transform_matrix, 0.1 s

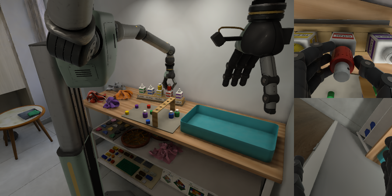R 516 -383 511, 0 0 -100, 0 100 0, 126, tips 0 -75 145, 23 74 147, 0 74 147, -23 74 147. L 456 640 138, -1 0 -100, 87 -50 0, 35, tips 0 26 145, 23 -21 146, 0 -27 147, -23 -20 146. Base. Camera 289 -753 670, -2 91 -41, 100 0 -5
right matrix: -1.000 0.000 -0.002 0.516 0.000 1.000 0.000 -0.383 0.002 0.000 -1.000 0.511; gripper: 0.126; thumb: 0.000 -0.075 0.145; index: 0.023 0.074 0.147; middle: 0.000 0.074 0.147; ring: -0.023 0.074 0.147
left matrix: 0.498 0.867 -0.008 0.456 0.867 -0.498 -0.004 0.640 -0.007 -0.005 -1.000 0.138; gripper: 0.035; thumb: 0.000 0.026 0.145; index: 0.023 -0.021 0.146; middle: 0.000 -0.027 0.147; ring: -0.023 -0.020 0.146
base: 0.000 0.000 0.000

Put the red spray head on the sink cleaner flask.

right matrix: -1.000 0.000 -0.001 0.516 0.000 1.000 0.001 -0.383 0.001 0.001 -1.000 0.511
left matrix: 0.496 0.868 -0.007 0.456 0.868 -0.496 -0.004 0.640 -0.007 -0.004 -1.000 0.138; gripper: 0.043; thumb: 0.000 0.031 0.145; index: 0.023 -0.028 0.147; middle: 0.000 -0.031 0.146; ring: -0.023 -0.027 0.146
